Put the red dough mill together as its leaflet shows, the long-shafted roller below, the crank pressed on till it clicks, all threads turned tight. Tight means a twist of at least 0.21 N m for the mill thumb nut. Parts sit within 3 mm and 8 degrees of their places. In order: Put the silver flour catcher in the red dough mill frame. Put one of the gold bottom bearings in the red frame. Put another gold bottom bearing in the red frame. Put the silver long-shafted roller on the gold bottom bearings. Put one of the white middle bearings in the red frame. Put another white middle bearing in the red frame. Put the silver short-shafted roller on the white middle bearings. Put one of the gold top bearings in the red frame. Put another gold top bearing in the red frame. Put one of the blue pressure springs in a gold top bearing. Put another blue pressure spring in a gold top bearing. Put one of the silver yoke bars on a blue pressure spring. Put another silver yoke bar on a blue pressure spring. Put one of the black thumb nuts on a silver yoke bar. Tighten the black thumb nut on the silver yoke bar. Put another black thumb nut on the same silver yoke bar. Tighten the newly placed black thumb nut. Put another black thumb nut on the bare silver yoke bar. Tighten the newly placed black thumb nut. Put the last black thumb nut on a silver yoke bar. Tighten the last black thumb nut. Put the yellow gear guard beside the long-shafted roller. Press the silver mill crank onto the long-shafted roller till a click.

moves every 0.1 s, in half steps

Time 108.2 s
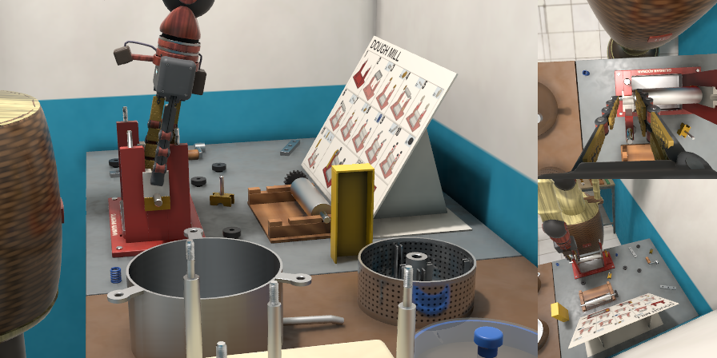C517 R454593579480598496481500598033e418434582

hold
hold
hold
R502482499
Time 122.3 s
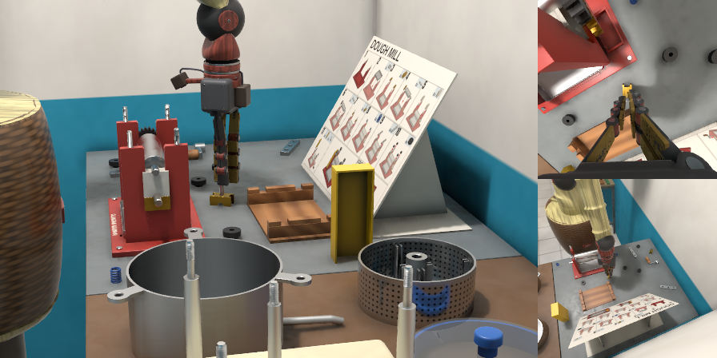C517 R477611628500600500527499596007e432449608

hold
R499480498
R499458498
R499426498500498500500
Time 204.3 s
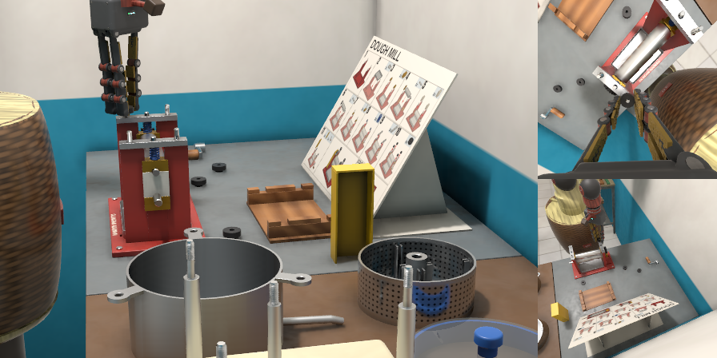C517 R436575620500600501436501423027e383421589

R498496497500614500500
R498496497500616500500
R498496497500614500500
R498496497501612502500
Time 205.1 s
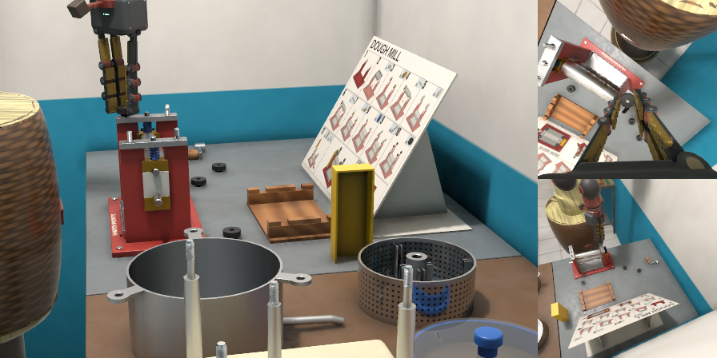C517 R436575619501600501430500572027e383421589

R499496498500612500500
R499496498502612499500
R499496498502614499500
R499496498500614500500
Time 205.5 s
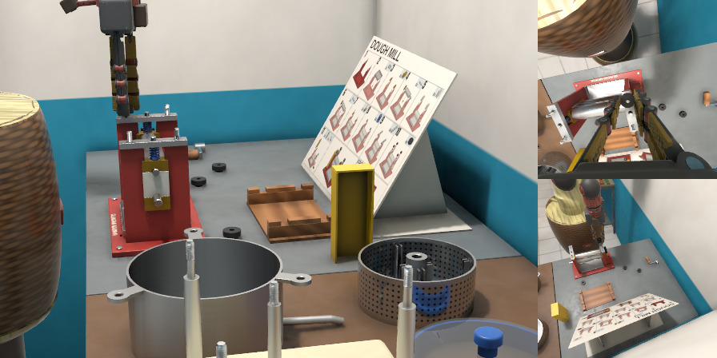C517 R436576619501600500506500600027e383421589

R501496497501612502500
R501496497500612500500
R501496497500614500500
R501496497500614500500
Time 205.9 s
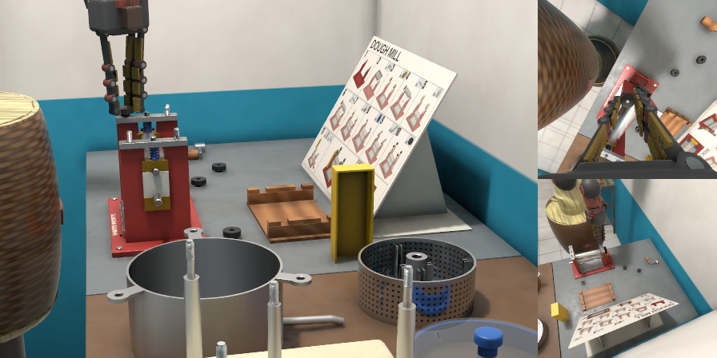C517 R436576619500600500578500562027e384421589

R501496497500612500500
R501496497499612498500
R501496497500612500500
R501496497500612500510
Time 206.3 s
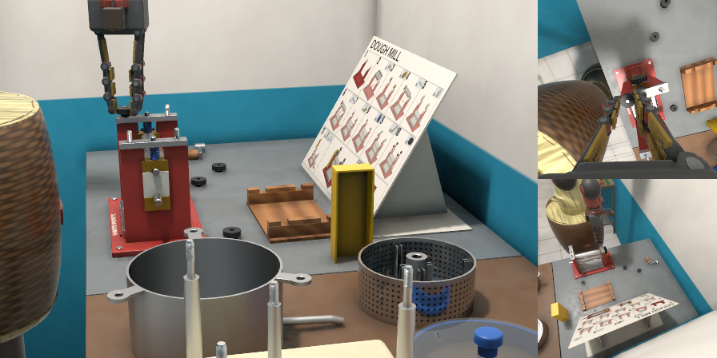C517 R436576620500600500599500484027e384421589

R501496497500614500508
R501494497500606500500
R500494496500566500500
R500494496500524500500
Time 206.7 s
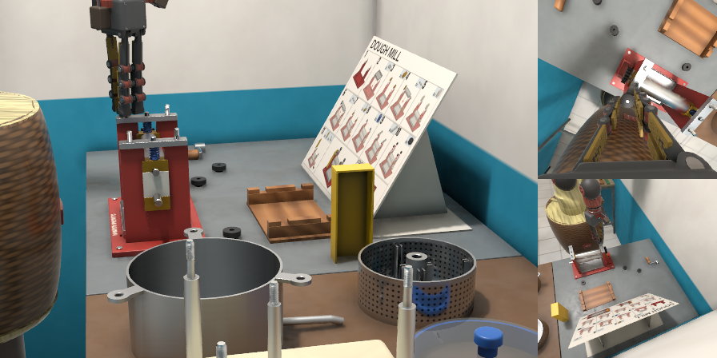C517 R436575620500600501565500424029e384421589

R500496496
hold
hold
hold
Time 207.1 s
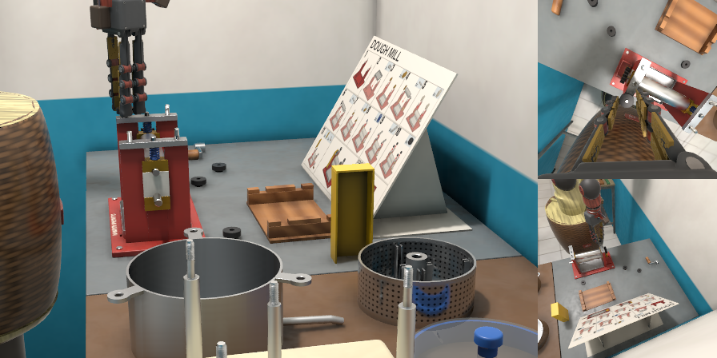C517 R436575619500600500564500423035e384421589

R499498498500454500500
R499498498500408500500
R498498497500388500500
R498496497500388500500
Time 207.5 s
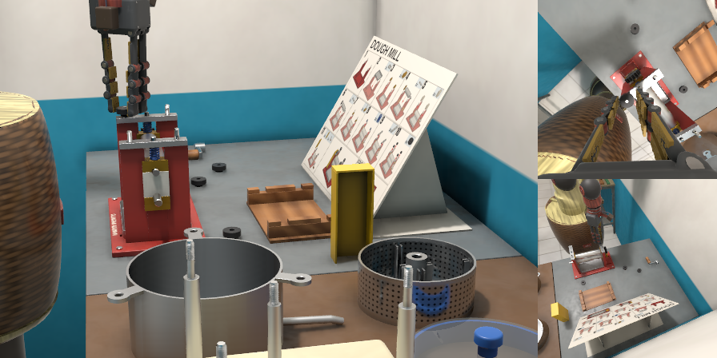C517 R436575619500600500594500467035e384421589

R499496498502388499500
R499496498502386499500
R498498497500386500500
R498498497499388498500
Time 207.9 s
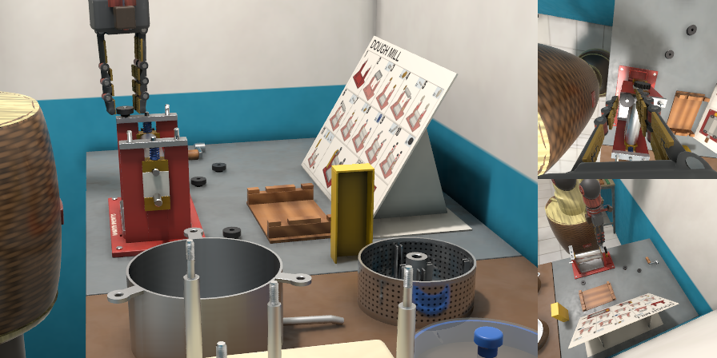C517 R436575619501600500588499548035e384421589

R499498498500388500500
R499496498500388500500
R499496498500388500500
R498498497502386499500
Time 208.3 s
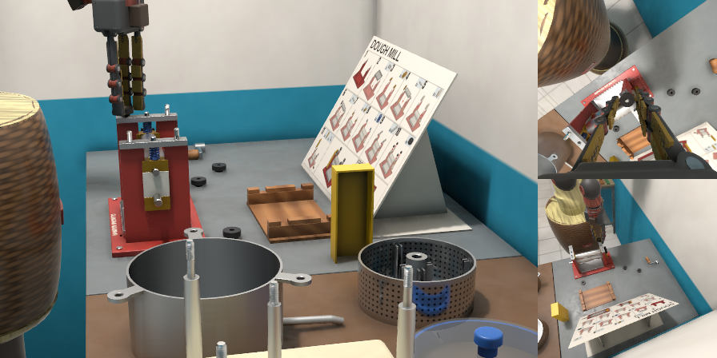C517 R436575619501600500524500597035e383421589

R498498497502386499500
R498498497500388500500
R499496498500388500500
R499496498500388500500
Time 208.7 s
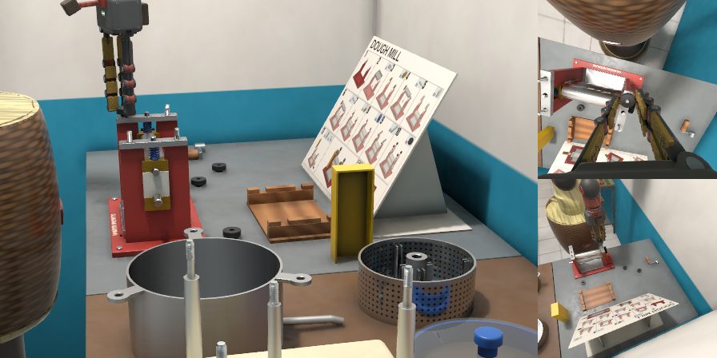C517 R436575619500600501444499583035e383421589

R501498497499388498500
R500498496499386498500
R499498498500386500500
R499496498502388499500
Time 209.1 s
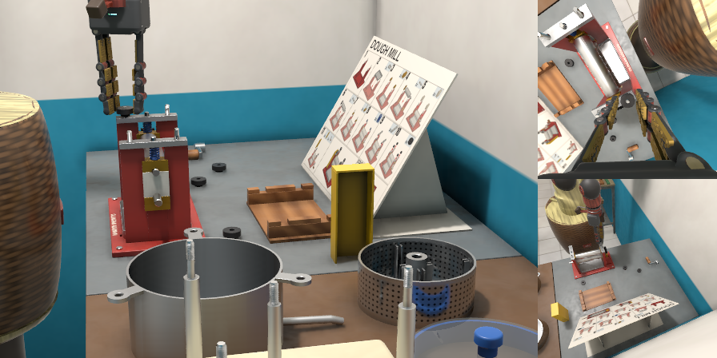C517 R436575619500600500401500514035e384421589

R499496498502388499500
R498496497500388500500
R498498497500388500500
R499498498500386500500
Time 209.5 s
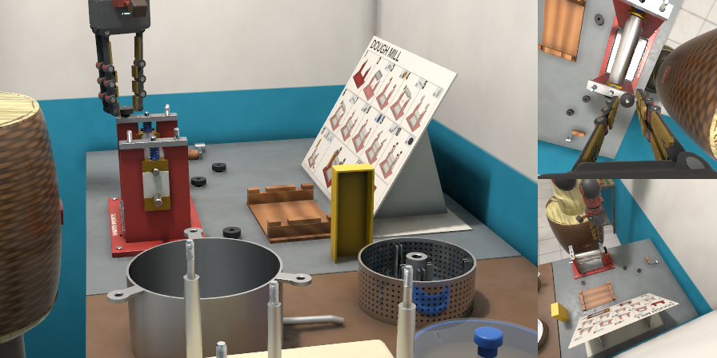C517 R436575619500600501423500436035e384421589

R499498498502386499500
R499496498502388499485
R498496497499388498500
R498498497499394498500
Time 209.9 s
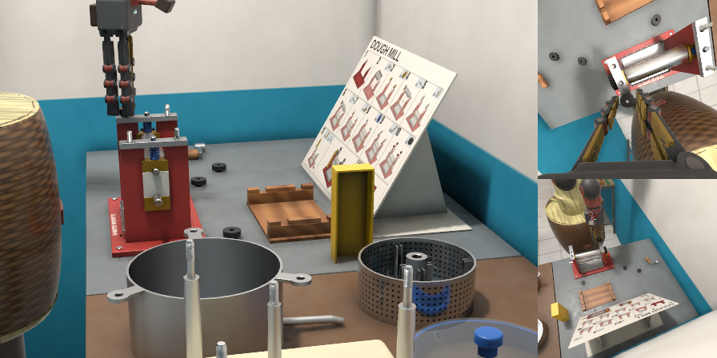C517 R436575619500600500496500400034e383421589

R499498498500434500500
R498498497501484502500
R497498495500542500500
R498498497500588500500
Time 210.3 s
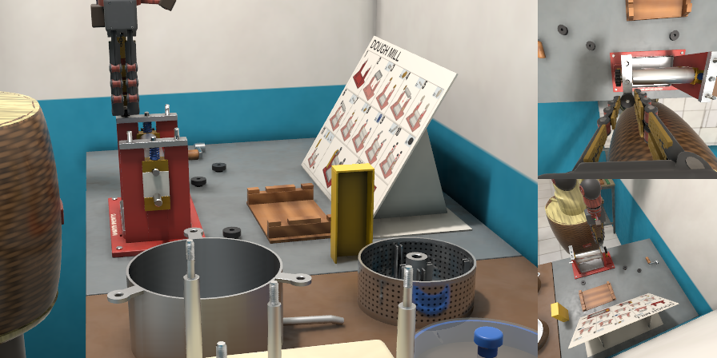C517 R436575620500600500513500401028e383421589

R500498496500610500492
R500498496500614500500
R498498497500614500500
R498498497500614500500
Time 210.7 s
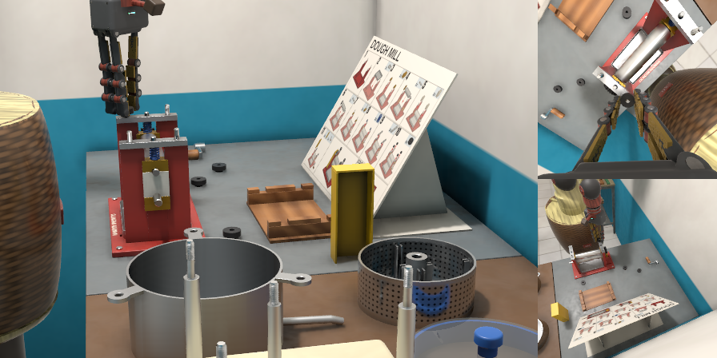C517 R436575620500600501436501423027e383421589

R498498497500614500500
R498496497501614502500
R498496497501614502500
R498496497501612502500
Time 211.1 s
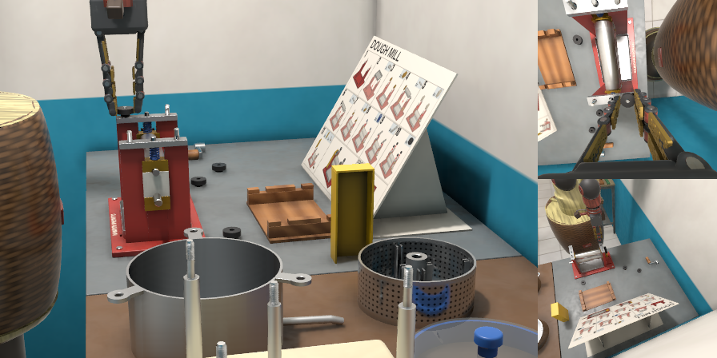C517 R436575619501600501400501497027e383421589

R499496498501612502500
R499496498501614502500
R499496498501614502500
R499496498501612502500
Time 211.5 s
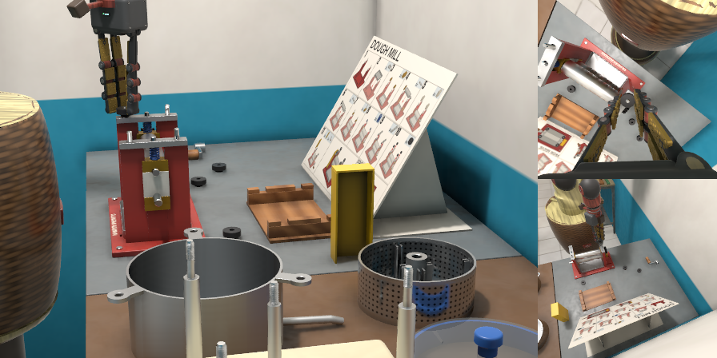C517 R436575619501600501430500572027e383421589

R499496498501612502500
R499496498501614502500
R499496498500614500500
R499496498500612500500
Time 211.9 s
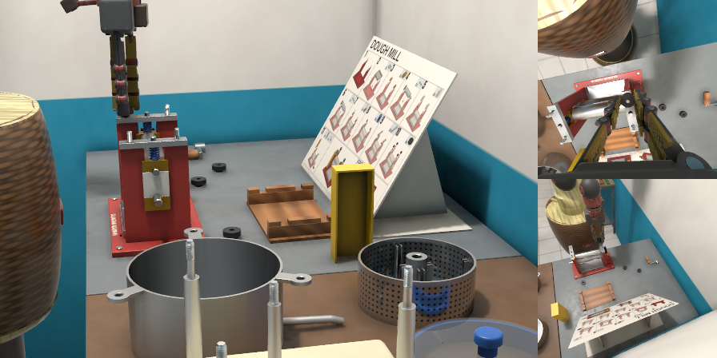C517 R436575619500600500506500600027e384421589

R501496497500612500500
R501496497500614500500
R501496497500614500500
R501496497500612500500
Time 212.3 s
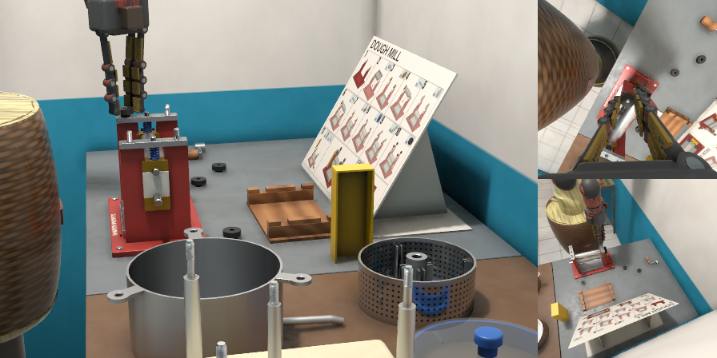C517 R436576619500600500578499562027e384421589

R501496497500612500500
R501496497500612500500
R501496497500612500500
R501496497500614500510
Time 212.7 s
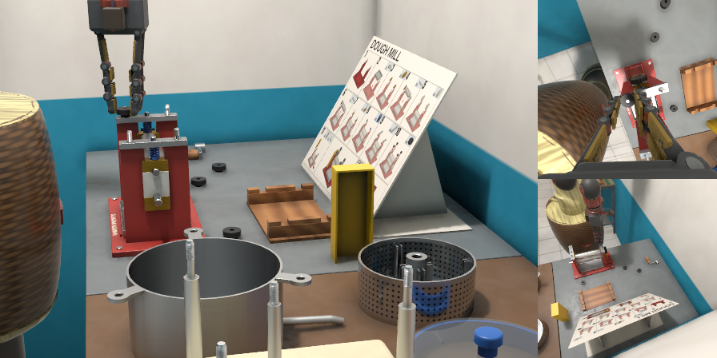C517 R436576620500600501599500484027e384421589

R501496497500614500508
R501496497498604501500
R500496496498566501500
R500496496500526500500
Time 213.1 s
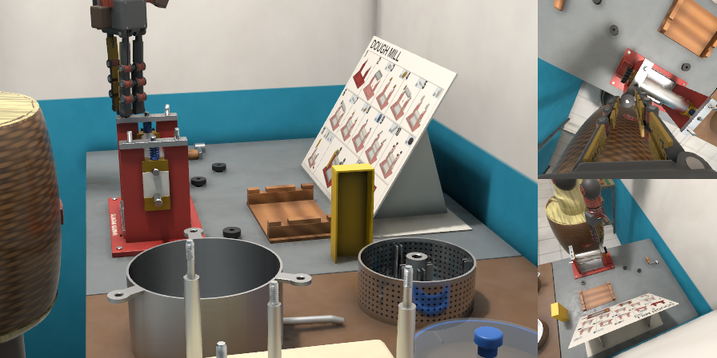C517 R436575619500600500565500424033e384420590

hold
hold
hold
hold
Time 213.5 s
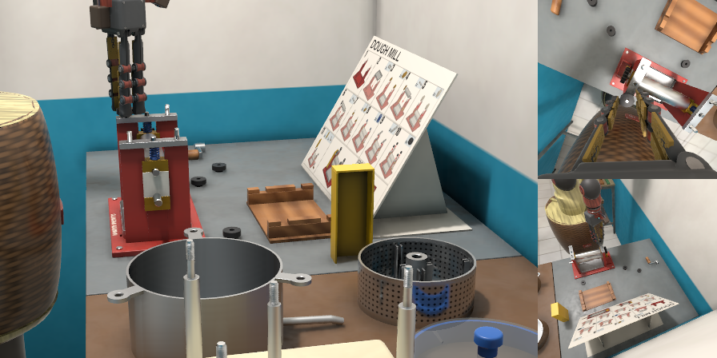C517 R436575619500600500564500423035e384420590

R499498498500456500500
R499496498500412500500
R499496498500394500500
R498496497502394499500
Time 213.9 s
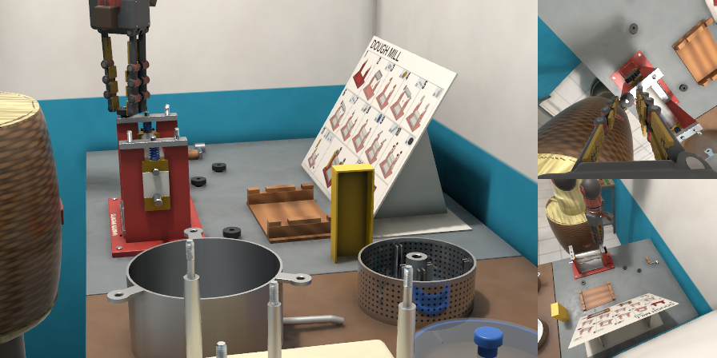C517 R436575620500600500593500464035e384420590

R498498497502394499500
R500498496500394500500
R499498498500394500500
R499498498500394500500
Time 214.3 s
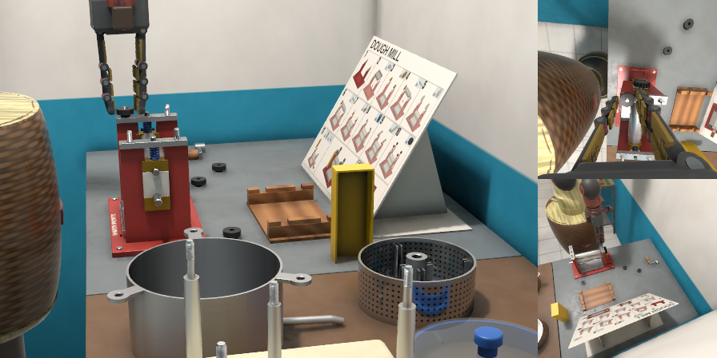C517 R436575619501600500591499540035e384420589

R498498497500392500500
R498496497500392500500
R498496497500394500500
R499498498502394499500
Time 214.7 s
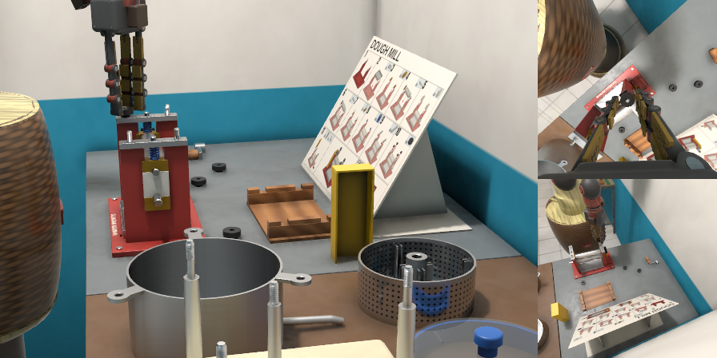C517 R436575619501600500535499594035e384420589

R499498498502394499500
R499496498500394500500
R498496497500394500500
R500498496500394500500
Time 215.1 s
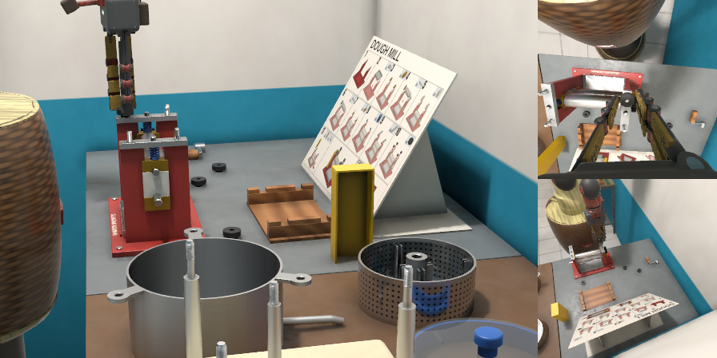C517 R436575619500600501459499591035e384420589

R500498496499394498500
R499498498501394497500
R499498498502394499500
R498498497500394500500
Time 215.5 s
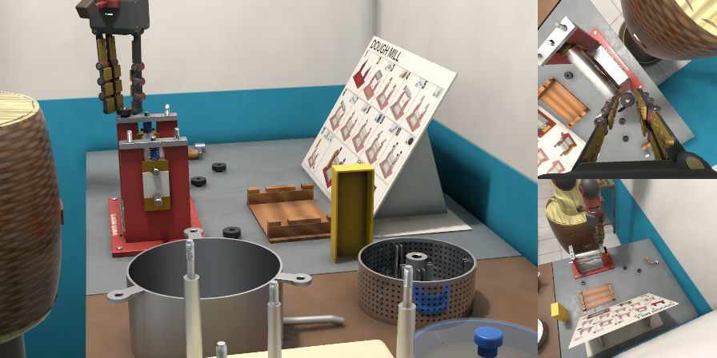C517 R436575619501600501406500535035e384421589

R499496498500394500500
R499496498500394500485
R499496498500394500500
R499498498502400499500
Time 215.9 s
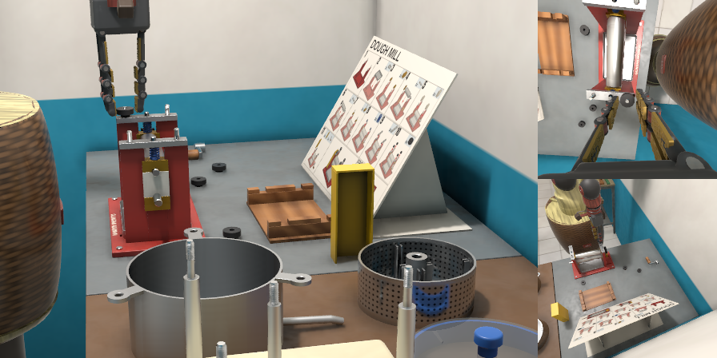C517 R436575619500600501409500459035e384421589

R499498498502436499500
R498498497499484498500
R498496497500540500500
R498496497500582500500
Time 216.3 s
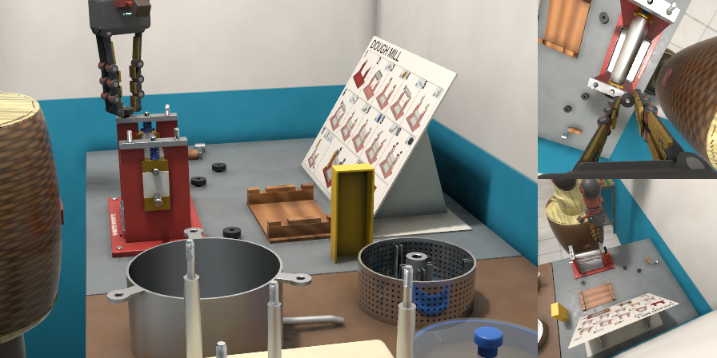C517 R436575619500600501417500445027e384421589

R498496497500602500492
R498496497500604500500
R499496498501604502500
R499496498501604502500
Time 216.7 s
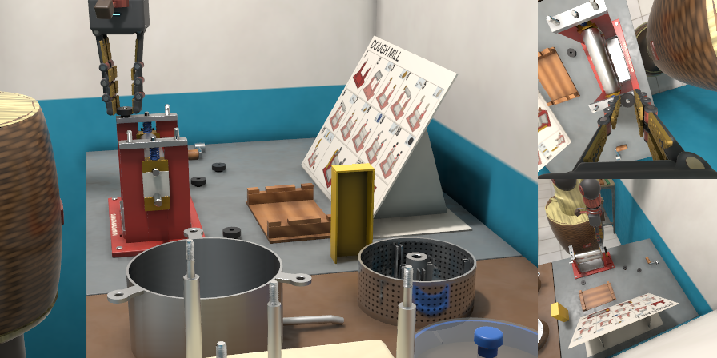C517 R436575619500600501401500517027e384421589

R499496498500604500500
R499496498500604500500
R499496498501604502500
R499496498500604500500
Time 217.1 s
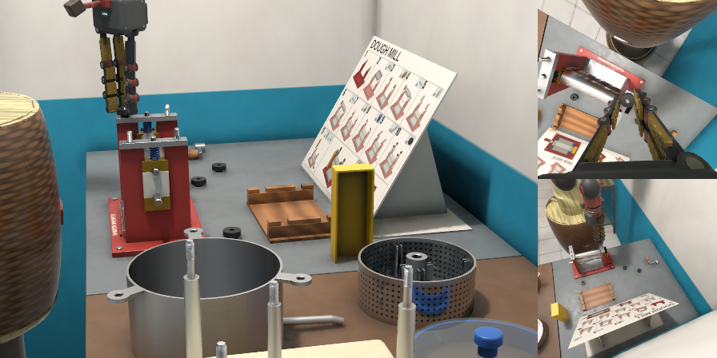C517 R436575619501600501441500581027e384421589

R499496498502604499500
R499496498502604499500
R501496497500604500500
R501496497500606500500
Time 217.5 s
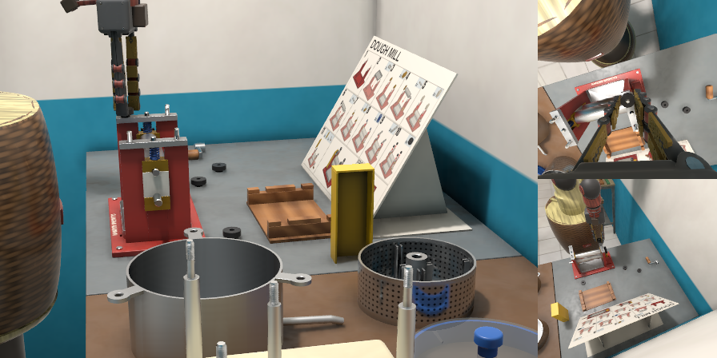C517 R436575619501600500513500599027e384420589

R502496499502606499500
R502496496502606499500
R502496496502606499500
R501496495500608500500
